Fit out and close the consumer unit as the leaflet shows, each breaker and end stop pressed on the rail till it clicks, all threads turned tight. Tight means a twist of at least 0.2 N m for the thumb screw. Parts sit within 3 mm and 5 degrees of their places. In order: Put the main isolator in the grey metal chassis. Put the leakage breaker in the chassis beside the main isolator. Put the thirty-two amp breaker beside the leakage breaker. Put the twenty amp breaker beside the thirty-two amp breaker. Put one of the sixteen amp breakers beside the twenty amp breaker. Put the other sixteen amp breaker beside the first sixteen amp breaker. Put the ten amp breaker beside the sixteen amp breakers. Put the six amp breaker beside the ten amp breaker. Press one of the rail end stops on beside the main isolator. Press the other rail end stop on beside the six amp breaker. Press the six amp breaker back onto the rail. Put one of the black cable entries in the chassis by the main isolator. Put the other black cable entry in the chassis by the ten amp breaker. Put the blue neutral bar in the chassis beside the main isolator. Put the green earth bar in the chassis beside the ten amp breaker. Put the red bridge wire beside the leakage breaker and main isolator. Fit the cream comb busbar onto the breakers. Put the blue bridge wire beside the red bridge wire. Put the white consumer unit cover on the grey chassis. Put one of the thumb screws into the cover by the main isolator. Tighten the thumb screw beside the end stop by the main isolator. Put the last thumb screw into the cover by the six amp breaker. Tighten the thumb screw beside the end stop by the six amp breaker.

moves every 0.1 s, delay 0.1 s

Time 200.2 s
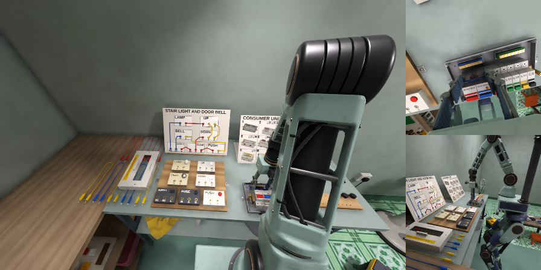C541 R571658332499599490600501492057e544516298

hold
R499501500500499500500
R499502500
R500502500500498500500
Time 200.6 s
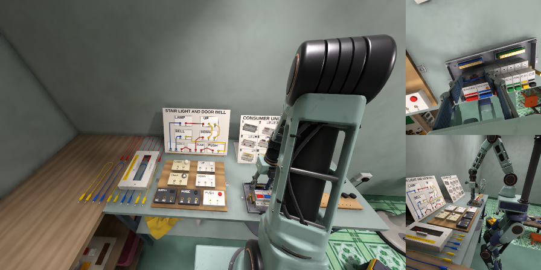C541 R571658332499599490600500492057e544516298

R500502500500498500500
hold
hold
R500500500500500500500
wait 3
R500500500500500500510
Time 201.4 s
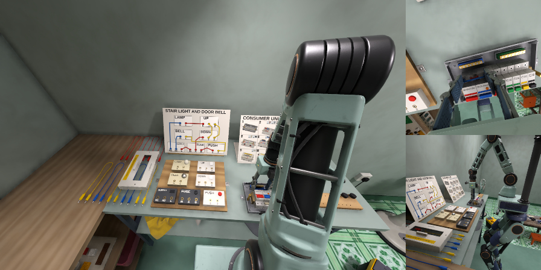C541 R571658332499599490600500494057e544516298

R500500500500500500508
hold
hold
R500499500
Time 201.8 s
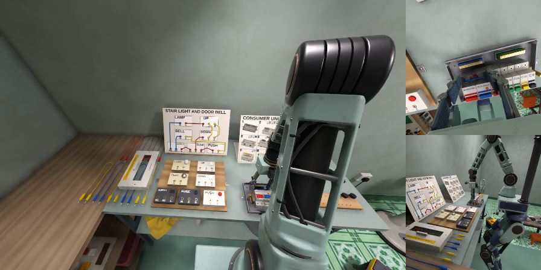C541 R571658332499599490600500494065e544516298

R500497500
R500492500502499500500
R500487499505499500500
R500485498506500500500
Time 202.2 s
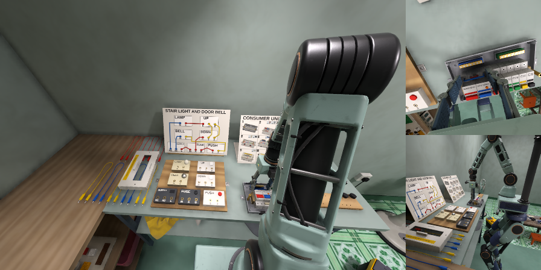C541 R571657332499600491600500494065e544515296

R500488499505500500500
R500492500504500500500
hold
hold
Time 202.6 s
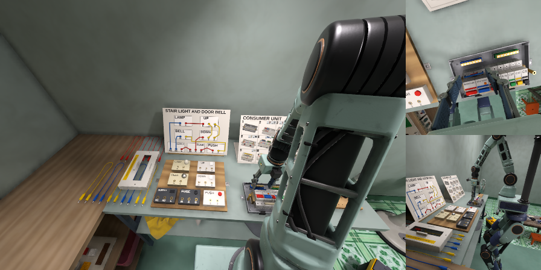C541 R571651332500600499600500495065e543511288

R500500500
hold
R498499500
R491496502
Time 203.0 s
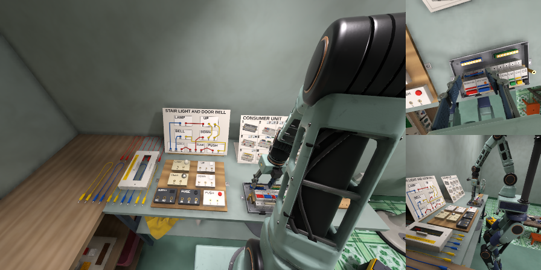C541 R571651331499600499600501495065e543511288

R480492504500500500497
R466486507501500500500
R455481509501500500496
R448478510501500501500
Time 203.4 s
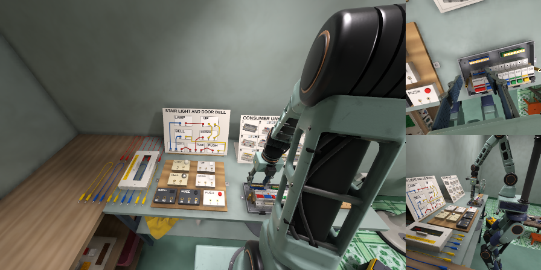C541 R563648333500600500600500494062e539509284

R445479511501500501500
R443482512
R443488511501500500495
R441493512
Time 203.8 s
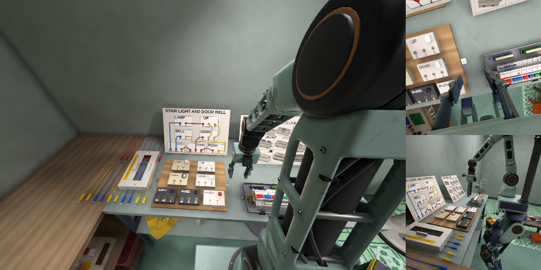C541 R536638339500600501600500494058e531506276

R441498511501499501497
R440500512
R440500512501500501500
R439500512502500501500
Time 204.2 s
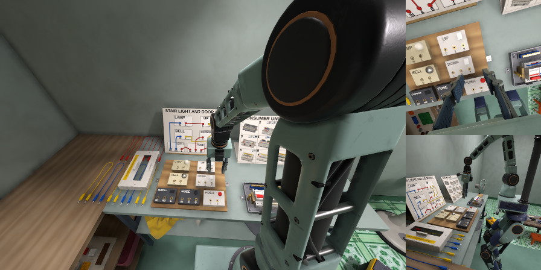C541 R510637345501600503600499495052e523508280

R440500512502500501495
R439500512
R440500512501500501497
R441500511502499501500
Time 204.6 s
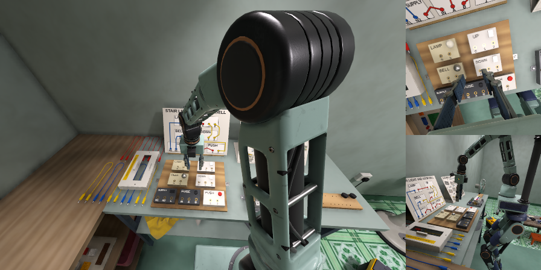C541 R483637350501600504600499495045e513513287

R440500511502499501497
R441500512
R440501512501500501500
R440501512502500501500
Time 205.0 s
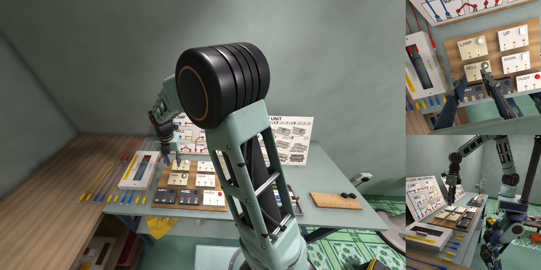C541 R457636356501600506600499495041e500521294

R442503511502500501495
R443508511502500501500
R444514511502500501497
R445519511
